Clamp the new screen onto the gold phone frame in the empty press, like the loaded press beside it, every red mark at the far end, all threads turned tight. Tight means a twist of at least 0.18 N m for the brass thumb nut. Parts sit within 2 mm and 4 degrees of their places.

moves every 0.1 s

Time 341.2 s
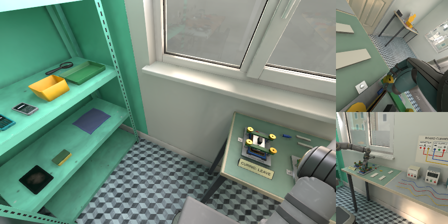C546 R645634278500600500477500403018t513523604i518554606m504553605e578572273 E526545

hold
hold
hold
R500500501500496500500t501509498i499493498m500497499
R500500501500491500500t500501500i500499500m500499500
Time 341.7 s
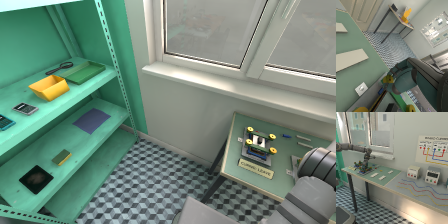C546 R645634278500600500472500404019t514523604i518555606m503553605e579573273 E526545

R500500501500480500500t500499500i500501500m500501500
R500500501500468500500t500498500i500501500m500502500
R500499501500452500500t500498500i500502500m500502500
R500499500500440500500t500497500i500502500m500503500
R500499500500432500500t499496500i500505500m500506500
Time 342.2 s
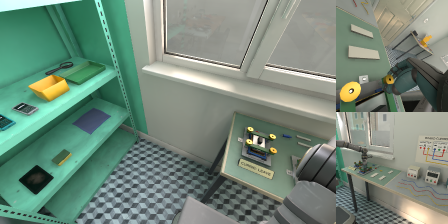C546 R645633278500600500529500404025t514520605i519558606m503557606e570564270 E526545

R499500501500429500500t499497500i499504499
R499500501500429500500i499502499m500503500
R499500501501429500500
R499500501501432500500
R499500501501435500500
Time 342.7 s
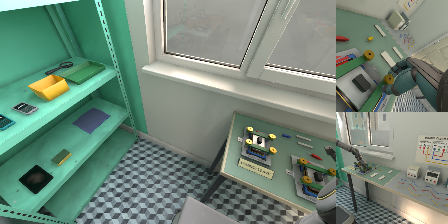C546 R645634279499600500596501473031t513517605i518561605m503561606e558551253 E526545

R500500501500442499500
R501499500500450499500e500495475
R502498499500457498500
R502498499501460499500
R502499500501459499500e513502483
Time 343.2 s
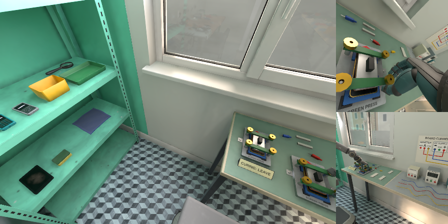C546 R644634278499600499592501540031t513517605i518561605m503561606e557549243 E526545

R502499501501457500500
R502498501501454499500
R501498502501446500500e532510481
R501499501501438500500
R501499500501431500500
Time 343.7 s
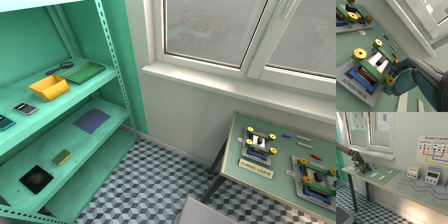C546 R645634279500600499541501591031t513517605i518561605m503561606e567552236 E526545

R501500499501429500500
R501500499501428500500
R501501499500431500500
R500501499500449500500
hold
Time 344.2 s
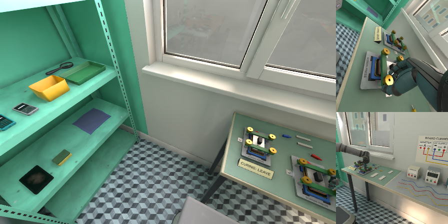C546 R645634279500600500452500588031t513517605i518561605m503561606e587566233 E526545

R499500499500490500500
hold
hold
hold
Rt500506500i500496500m500494500
hold
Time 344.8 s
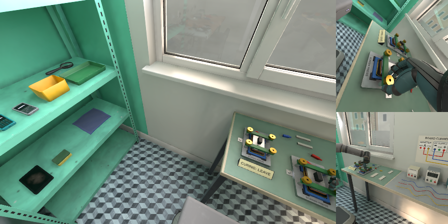C546 R645634278500600500448500586026t513520605i518559605m503558606e589568233 E526545

Rt500506500i500496500m500494500
R500499501t499500500i500496500m500494500
Ri500496500m500499499
Ri500495500
Rt500503499i500499500m500498499
Rt501513497i500495498m500495499
Rt502522493i499489496m500491498
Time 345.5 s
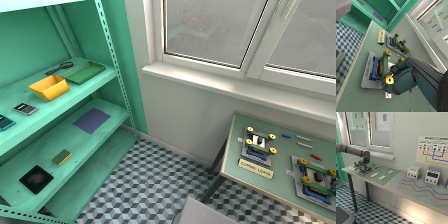C546 R645634278500600500448500586019t513522604i518554605m503553605e589568233 E526545

Rt503529489i499483493m501489496
R500500500500506500500t502527490i499484494
R500500501500519500500
R500499501500535500500
R500499501500550500500t500521493i500489496m500491496
R500499501500559500500t500519494i500490497m500492497
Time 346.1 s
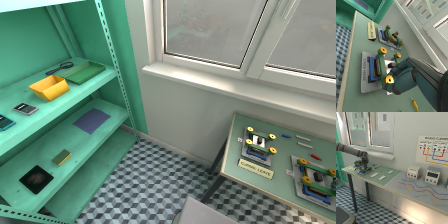C546 R645634279500600500478500597018t513522605i517553605m504553605e583562232 E526545

R500500500500564500500
R500500500500566500500t502522492i499489496m500491496
R500500500500566500500t503525491i499487496m500490496
R500500500500563500500t504527490i499485495m500488495
R500500500500554500500i499485494m501488495
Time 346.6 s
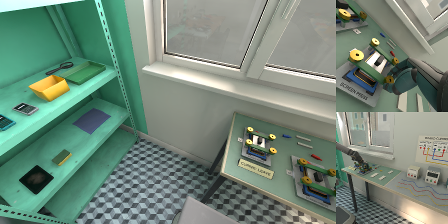C546 R645634279500600499565501576018t512523604i518554605m503554606e564551237 E526545

R500500500500546500500i499484494
R500500500500541500500t503525490e483497516
R500500501500539500500
R499500501500538500500
R500500500499539500500e494501519
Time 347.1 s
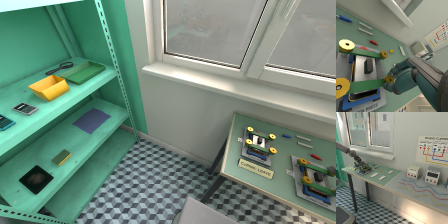C546 R645634279499600501597501525017t511524604i518554605m503555606e556549243 E526545

R500500500499545500500
R500500500498553500500t505524491m501486494
R500500500498556499500
R500500500498554499500
R500500500498549499500
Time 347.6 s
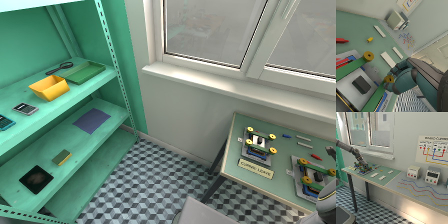C546 R645634279500600502590501456017t513524604i518555605m503554606e558552254 E526545

R499500500498546500500
R499500500498545501500
R499500500499544501500
R499500500499544501500
R499500500499544501500
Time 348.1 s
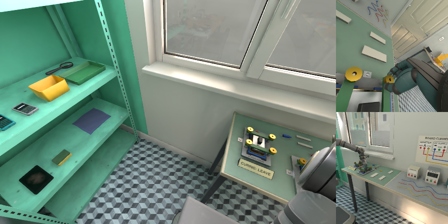C546 R645634278501600501546501411017t512524604i518554605m503554606e565559266 E526545

R499500500499544501500
R499500500499544501500
R498500501499536501500
Rt509525491
Rt511525491m500486494
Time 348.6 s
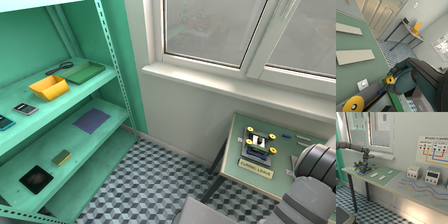C546 R645634278501600501493501400017t507524604i518553605m504554606e574569273 E526545

hold
Rt513525490
hold
Rt509518494i499489496m501490496
R497500501499498501500t502506499i499497499m500497499
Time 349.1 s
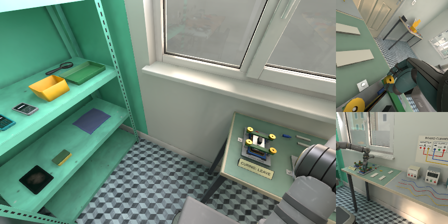C546 R645634278501600500491501400017t509524604i519553605m503554606e575569273 E526545

R498500501499492501500t498500500i500501500m500501500
R498500501499481501500t498499500i499501500m500501500
R498500501500467501500t499498500i500501500m500502500
R499500501499450501500t499498500i500502500m500502500
R499499501499437500500t501494500i500505500m500506500
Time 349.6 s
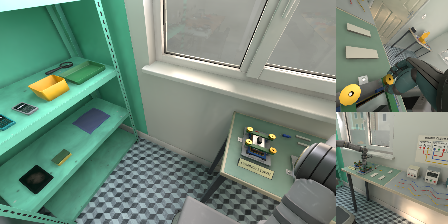C546 R645634278500600501522501402023t508521604i519557605m503556606e569564270 E526545

R500499501499429500500t503496500i499506500
R499500501500432500500t504497500i499504500
R499500501500452500500i499501500m501501500
Rt502500500
R500500501500491499500
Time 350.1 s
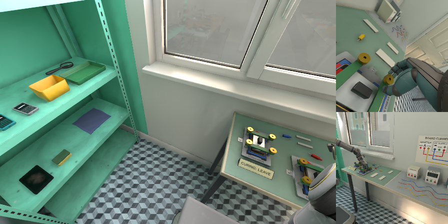C546 R645634279500600500585500448031t512517604i518562605m504561606e559553257 E526545

hold
hold
Ri500499500m500498499
R502500500t501505500i500495500m500494499
R503500499i500495500
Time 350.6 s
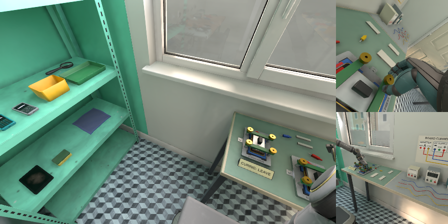C546 R645634279501600500587500450026t512519604i518559605m504558605e558553256 E526545

Rt501505500i500495500m500495500
Rt500504500i500494500m500496500
Rt500499500m500496500
Rt500505499i500496499m500499500
Rt502517495i499490496m500496498
Rt503528489i499484493m500493496
Rt504530487i499481492m500491496
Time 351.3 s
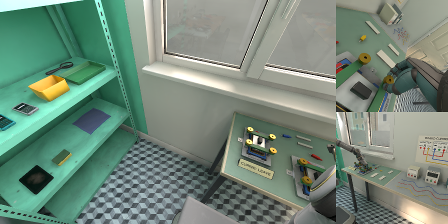C546 R645634278500600500587500450019t512523604i518554605m504554605e559553256 E526545

Rm500490496
Rt504529488
R501499500500502500500
R501499500500512501500
R500500500500522501500
R500500500500531500500
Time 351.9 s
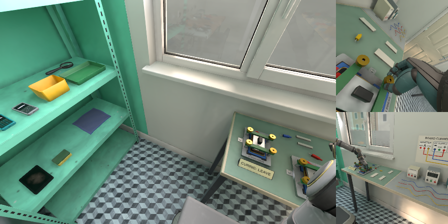C546 R645634279500600500579500438017t510524604i519553605m503554605e560554258 E526545

R500499499500534500500
R500499499500535500500t509529488
R501499500500535500500
R500499500500535500500
R499500499500534500500
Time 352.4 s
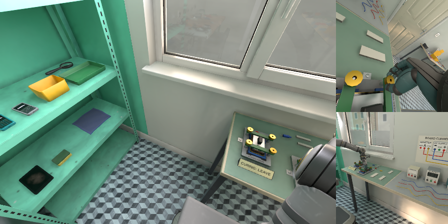C546 R646634279501600500540500408016t507524603i519552605m503555605e565560267 E526545

R499500499500524501500t511528488m501488495
R499500499500514501500
Rt515528488
hold
hold
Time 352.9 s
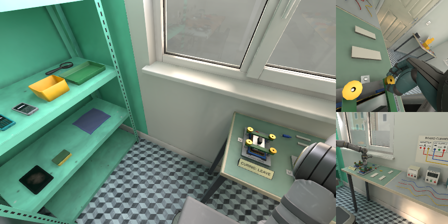C546 R646634279500600500524500403016t506525603i520551604m504556605e569564271 E526545

R498499499500506500500t512522492i498488495m500490496
R498499499500513500500t504508499i499496499m500496499
R498500499500522500500t500499500i500501500m500501500
R498499499500528500500t500499500m500501500
R499500500500532500500t501499500i499502500m500502500
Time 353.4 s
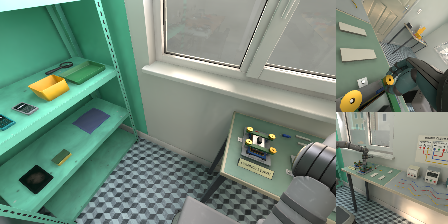C546 R645634278501600500500500400020t505523603i520554605m504557605e572567273 E526545

R500500500500531501500t501498500i500501500m500503500
R500500500500523501500t502494500i499505500m500505500
Rt505495501i499506500m500503500
Rt505497501i498506500
Rt505499501i498503501
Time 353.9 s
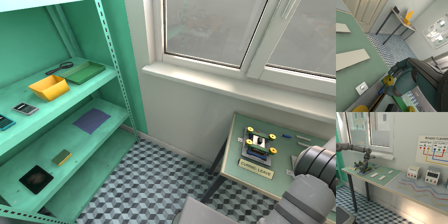C546 R645634278500600500475500403031t510517604i519561605m504561606e578573274 E526545

Ri499500500
Rt502500500
hold
R500498500t501498500i500502500m500502500
R500487500t501492500i500508500m500508500
R500473499500499500500t501487500i500514500m500513500
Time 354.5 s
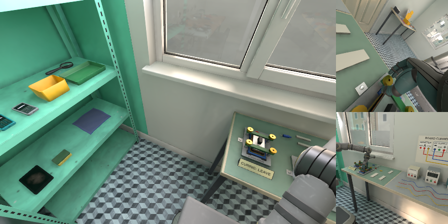C546 R645632278500600500475500403039t513514605i518565605m504565606e578573274 E526545

R498457495500493500500t500487500i500514500m500513500
R495448490500485500500t500491500
R491449481500473500500
R487456473500462500500e457452460
R484465468500455500500
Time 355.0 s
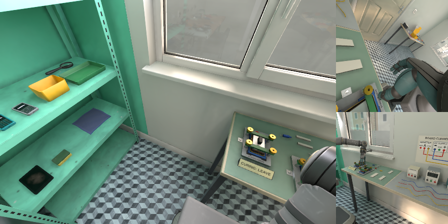C546 R642613272500600501507501400061t513502605i518576605m504576606e569562267 E526545

R484471469499455500500
R486479474499462500500
R490485481499471500500
R494491489500483500500
R498496495500492500500
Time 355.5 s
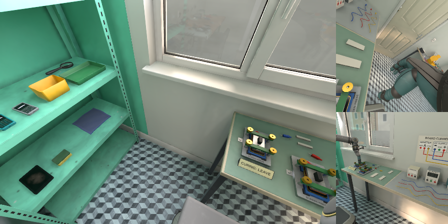C546 R637605263500600500550500414061t513502605i518577605m504576606e554549248 E526545

hold
hold
hold
hold
hold
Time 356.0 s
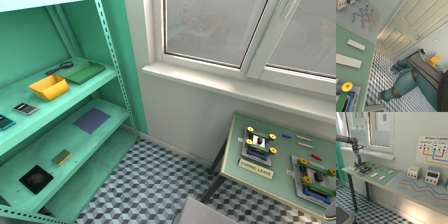C546 R637605263500600500551500414061t513502605i518577605m504576606e553549247 E526545

hold
hold
hold
hold
hold
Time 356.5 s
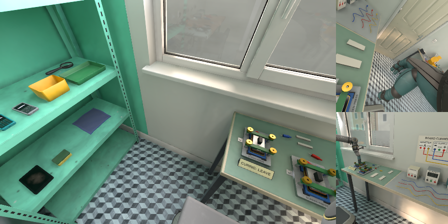C546 R637605263500600500551500414061t513502605i518577605m504576606e553549247 E526545

done
